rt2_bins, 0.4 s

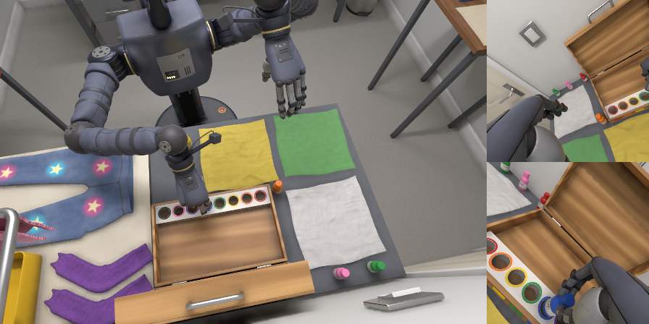R 649 -66 102, 0 0 -100, 100 0 0, 13, tips 15 31 124, 24 57 126, 6 62 125, -10 43 56, -22 42 51. L 541 189 334, 0 0 -100, -100 0 0, 96, tips 15 12 123, 21 -106 124, 4 -106 125, -13 -107 122, -28 -104 102. Base. Camera 907 -32 863, -39 14 -91, 37 93 -1

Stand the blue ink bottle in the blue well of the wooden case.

0 128 129 127 133 129 128 253 128 128 128 128 128 128 128 128 128 128 128 128 128 128 128 128 128 128 128 128 128 0 128 128 128 128 128 128 128 128 128 128 128 128 128 128 128 128 128 128
